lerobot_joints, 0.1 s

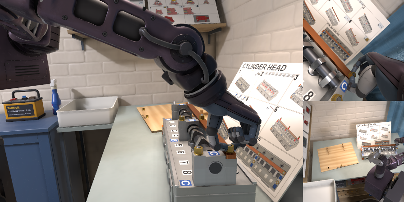R joints 77 126 -104 89 99 -29 -1, 159 -657 129, 0 0 -100, 77 -64 0, 3, tips 13 28 90, 17 49 92, 6 37 59, -8 34 53, -18 33 48. Torso joints 694. Base. Camera -168 -767 294, 73 65 -21, 65 -76 -5
{"j1.pos": 77.2, "j2.pos": 126.4, "j3.pos": -104.4, "j4.pos": 89.2, "j5.pos": 99.2, "j6.pos": -28.6, "j7.pos": -0.7, "grip.pos": 3, "thumb_x.pos": 13.1, "thumb_y.pos": 27.6, "thumb_z.pos": 90.3, "index_x.pos": 16.6, "index_y.pos": 48.9, "index_z.pos": 92.5, "middle_x.pos": 5.6, "middle_y.pos": 37.1, "middle_z.pos": 59.2, "ring_x.pos": -8.0, "ring_y.pos": 34.3, "ring_z.pos": 52.6, "little_x.pos": -18.2, "little_y.pos": 33.4, "little_z.pos": 48.3, "t1.pos": 693.6, "forward.pos": 0.0, "left.pos": 0.0, "turn_left.pos": 0.0}

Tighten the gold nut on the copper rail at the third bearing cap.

{"j1.pos": 77.1, "j2.pos": 126.4, "j3.pos": -104.4, "j4.pos": 89.3, "j5.pos": 99.1, "j6.pos": -28.5, "j7.pos": -0.5, "grip.pos": 0, "thumb_x.pos": 16.5, "thumb_y.pos": 30.1, "thumb_z.pos": 88.8, "index_x.pos": 15.8, "index_y.pos": 46.5, "index_z.pos": 90.9, "middle_x.pos": 5.6, "middle_y.pos": 37.1, "middle_z.pos": 58.8, "ring_x.pos": -8.0, "ring_y.pos": 34.3, "ring_z.pos": 52.1, "little_x.pos": -18.1, "little_y.pos": 33.4, "little_z.pos": 48.4, "t1.pos": 693.6, "forward.pos": 0.0, "left.pos": 0.0, "turn_left.pos": 0.0}
